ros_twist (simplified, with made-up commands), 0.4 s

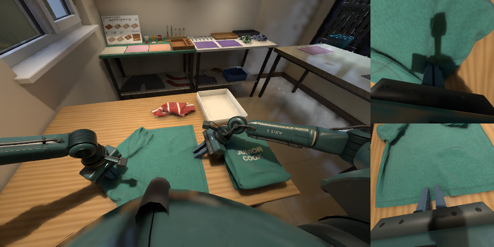R 398 -114 818, 0 68 -74, 100 0 0, 13. L 358 217 817, 0 0 -100, -83 55 0, 2. Base. Head -10 46. Camera 108 -14 1315, 68 -12 -72, -17 -99 0

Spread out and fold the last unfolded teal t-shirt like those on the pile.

right_twist: {linear: {x: 0.000, y: 0.000, z: 0.000}, angular: {x: 0.00, y: 0.00, z: 0.00}}
right_gripper: {position: 0.014}
left_twist: {linear: {x: -0.008, y: 0.008, z: 0.038}, angular: {x: 0.00, y: 0.00, z: -0.09}}
left_gripper: {position: 0.000}
cmd_vel: {linear: {x: 0.000, y: 0.000}, angular: {z: 0.000}}
head: {pan: 0.00, tilt: 0.00}
